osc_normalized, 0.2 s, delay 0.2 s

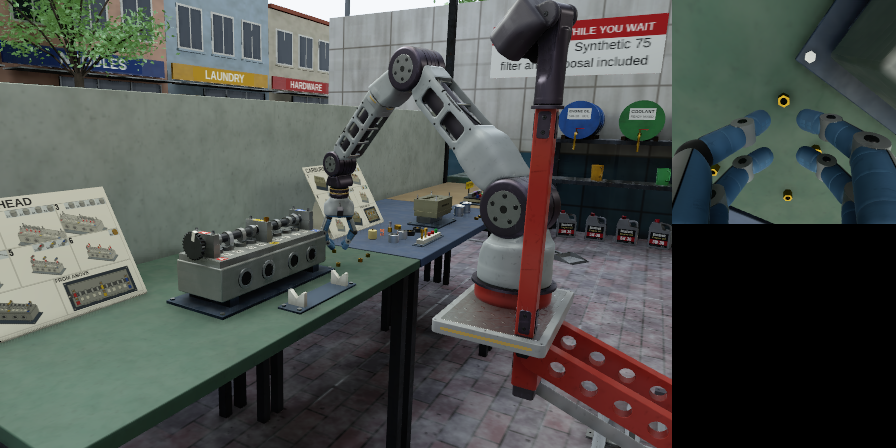R 862 -192 69, 4 -5 -100, 80 60 0, 21, tips 19 -18 147, 18 19 147, -18 18 147, -18 -18 147. Base. Camera 56 1088 441, 53 -83 -20, -84 -54 2

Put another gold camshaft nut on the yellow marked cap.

[0.001, -0.001, -0.007, 0.000, 0.000, 0.000, 0.66, 0.000, 0.000, 0.000, 0.000, 0.000, 0.000, 0.000, 0.000, 0.000, 0.000, 0.000, 0.000, 0.000, 0.000, 0.000]
